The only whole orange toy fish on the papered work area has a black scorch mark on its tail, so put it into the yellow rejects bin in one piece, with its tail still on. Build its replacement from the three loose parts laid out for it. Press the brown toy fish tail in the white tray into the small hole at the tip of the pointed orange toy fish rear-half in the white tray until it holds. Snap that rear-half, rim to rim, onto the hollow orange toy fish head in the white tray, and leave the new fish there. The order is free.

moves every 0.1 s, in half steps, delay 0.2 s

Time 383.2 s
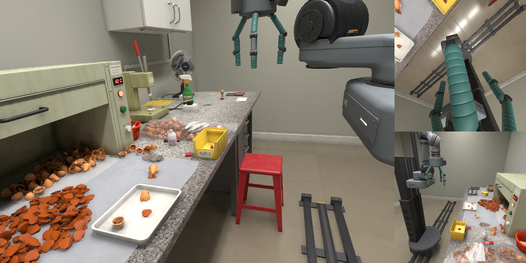C519 R543515434500600500533500594128e567421384

hold
B500495500
B500482500
B500470500
B500468500
B500477500
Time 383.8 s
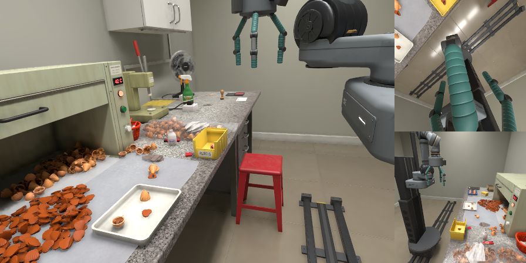C519 R545514439501600500533499594128e569421390

hold
hold
hold
hold
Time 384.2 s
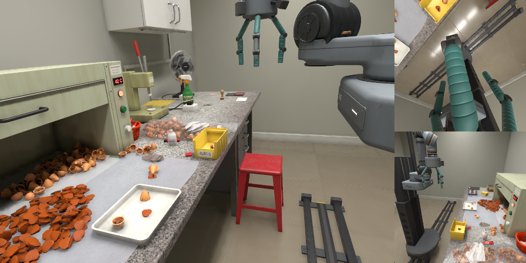C519 R547515446500600500533500594128e571421396

hold
hold
hold
R490506498500502500460
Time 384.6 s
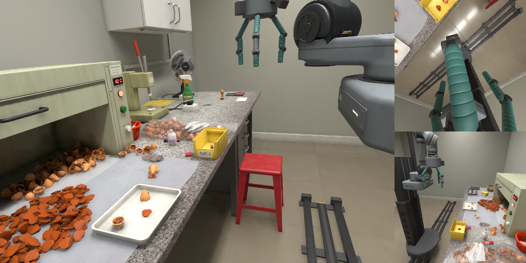C519 R547515446500600500533500594128e571421396

R476516499500506500460
R455530499500510500460
R435542497500516500460
R421552496500518500460
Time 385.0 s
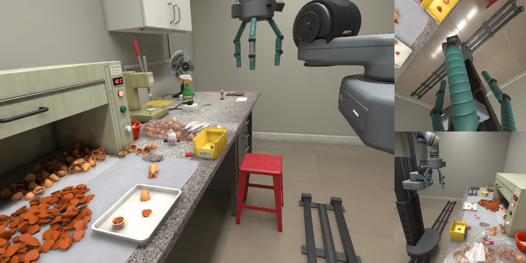C519 R542518445500600500537500593117e567421398

R411556496502520500460
R407558496502522502460
R407560496502522502460
R409560496502522502500
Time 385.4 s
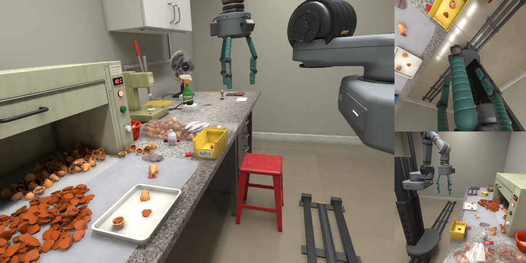C519 R523530444501600499551500586082e552424406

R407558496502522502500
R407558496502522502500
R407560496502522502500
R407560498502520502500
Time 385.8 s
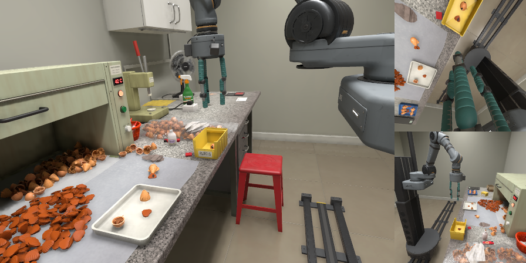C519 R501545443502600499567500575051e535432412

R407558498501520504500
R405558495503522505500
R405558495504522503500
R407560498502522502500
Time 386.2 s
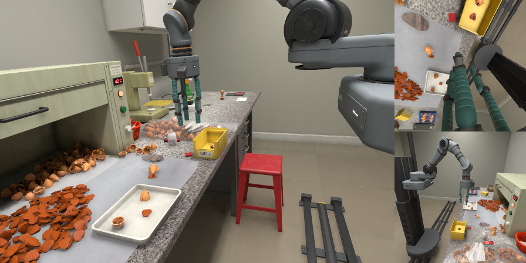C519 R484557442501600499577500564051e518445415

R407560498502522502500
R411560498502520502500
R417560496501518504500
R435562497501514504500
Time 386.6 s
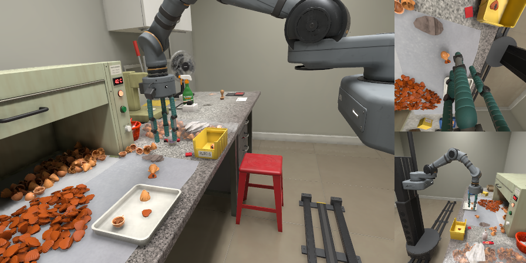C519 R464570441502600500586499551051e504464416

R455560499501510504500
R477548502
R491532502502502502500
R497516504
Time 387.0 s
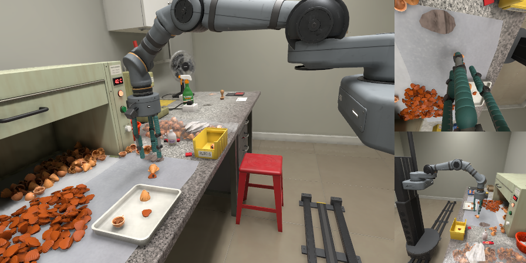C519 R454583441501600500590499544051e498480416

hold
hold
hold
hold
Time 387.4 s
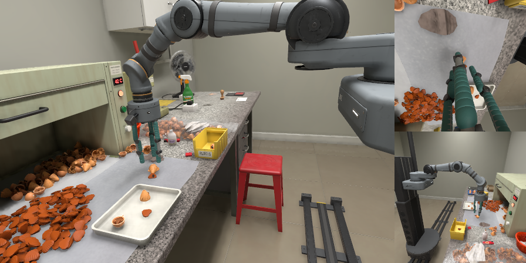C519 R454585441500600500590500543051e498482416

R500508500
R500518500
R500526502
R500532502
R500532500
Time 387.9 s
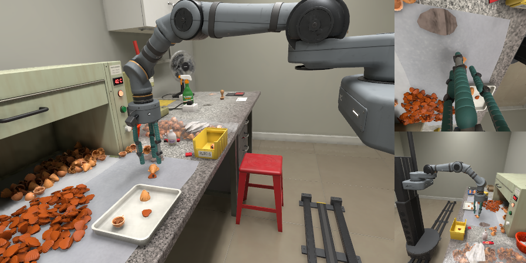C519 R454588441500600500590500544051e498484416

R498528500
R500524500
R500518502
R500510502
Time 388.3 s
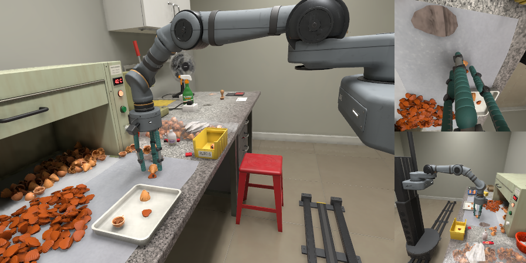C519 R454594441500600500590500544051e498490416

hold
hold
hold
R500500500500500500486
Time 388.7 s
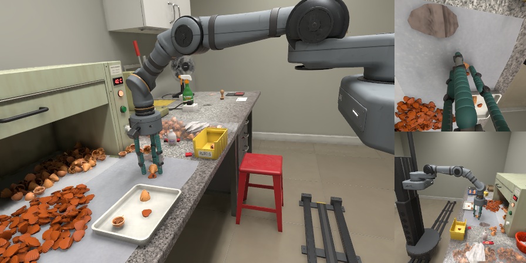C519 R454596441500600500590500544051e498491417

hold
hold
hold
hold
hold
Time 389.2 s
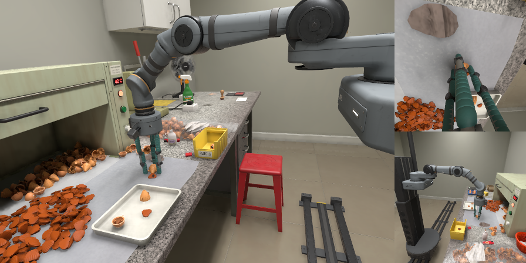C519 R454596441500600500590500544039e498491417

R500500500500500500497
hold
hold
hold
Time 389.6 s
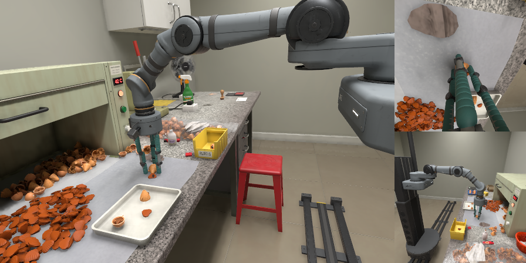C519 R454596441500600500590500544039e498491417

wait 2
R500488500
R500472500
R500448500
R502424500
R506406501498498500500
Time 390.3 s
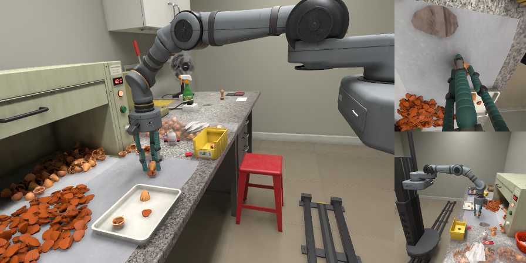C519 R454590441500600500590500544039e498485416

R515404507498496500500
R541428529500490500500
R567456550500484498500
R582480561498482498500
